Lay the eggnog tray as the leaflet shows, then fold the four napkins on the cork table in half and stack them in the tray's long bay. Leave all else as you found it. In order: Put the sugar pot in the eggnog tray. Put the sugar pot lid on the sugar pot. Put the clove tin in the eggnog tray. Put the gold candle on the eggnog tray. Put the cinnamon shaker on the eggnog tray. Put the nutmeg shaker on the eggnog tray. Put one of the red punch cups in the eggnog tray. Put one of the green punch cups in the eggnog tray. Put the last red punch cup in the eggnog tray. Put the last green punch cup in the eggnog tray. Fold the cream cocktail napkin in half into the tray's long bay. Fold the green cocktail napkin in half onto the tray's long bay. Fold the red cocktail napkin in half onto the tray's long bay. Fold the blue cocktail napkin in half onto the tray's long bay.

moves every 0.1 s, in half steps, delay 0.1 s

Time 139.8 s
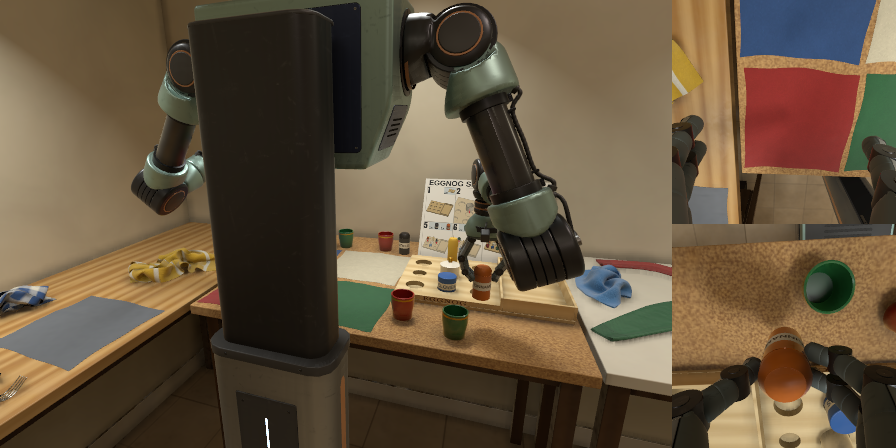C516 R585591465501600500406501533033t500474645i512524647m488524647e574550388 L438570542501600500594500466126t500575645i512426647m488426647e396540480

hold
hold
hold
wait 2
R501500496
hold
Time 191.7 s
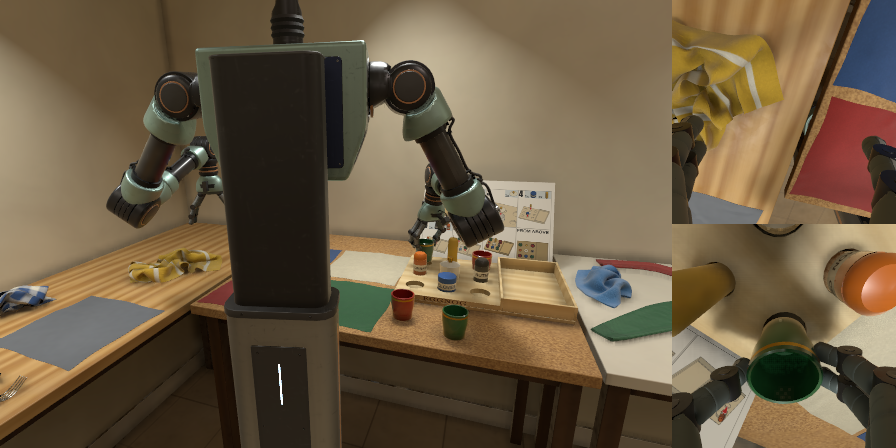C516 R570603553491598519410500457049t500466645i512531646m488533646e577558463 L398581562500600500599500490126t500575645i512426647m488426647e373551492

hold
hold
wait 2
R498498500
hold
hold
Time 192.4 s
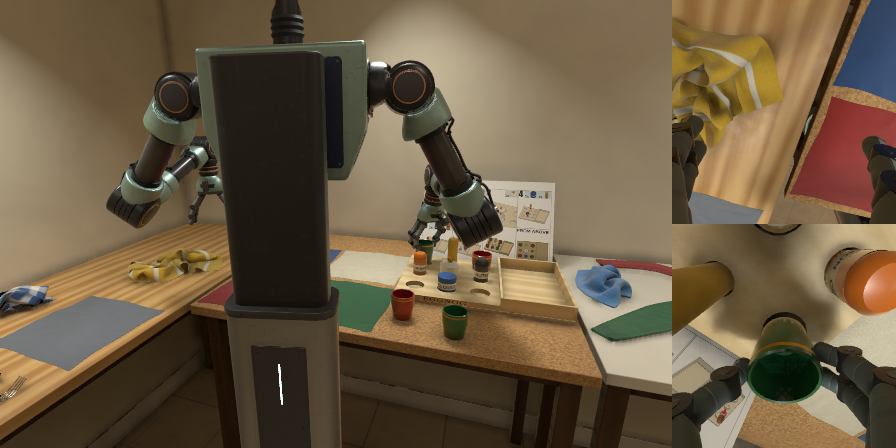C516 R570603553491598519410500457049t500466645i512531646m488533646e577559463 L398581562501600500599500490126t500575645i512426647m488426647e373551492

hold
R501502496
R501508494
R501510496
R500510498
R500510498
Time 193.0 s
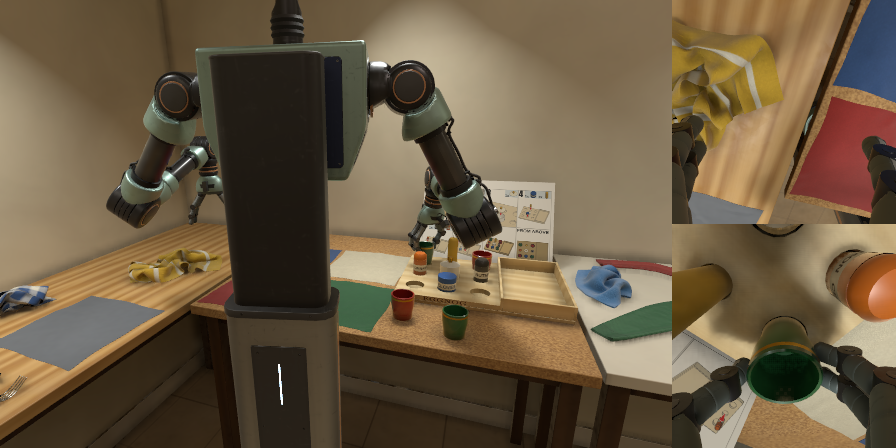C516 R570605552491598519410500457049t500466645i512531646m488533646e576559463 L398581562500600500599500490126t500575645i512426647m488426647e373551492

R499510498
R499508498
R500506498
hold
R500500498
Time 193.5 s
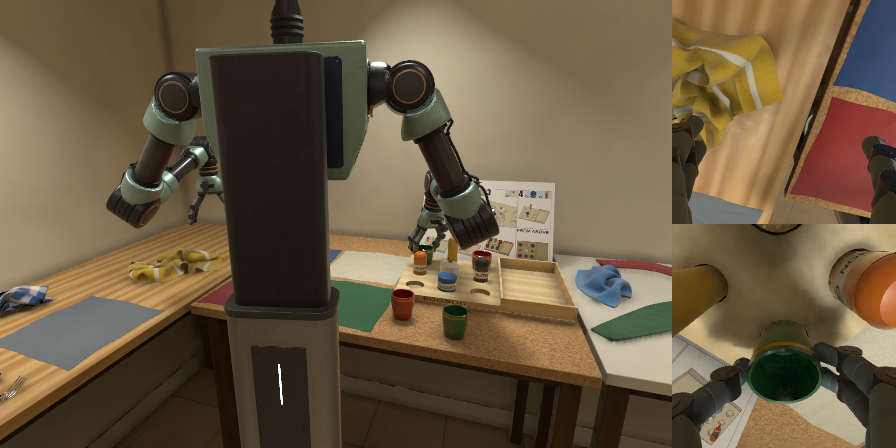C516 R570608552491598519410500457049t500466645i512531646m488533646e575560462 L398581562501600500599500490126t500575645i512426647m488426647e373551492

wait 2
Rt500507499i500495499m500495499
Rt500502500i500498500m500498500
Rt500499500i500501500m500501500
Rt500498500i500502500m500502500
Rt500497500i500504500m500504500
Rt500496500i500505500m500505500
Rt500492500i500509500m500507500
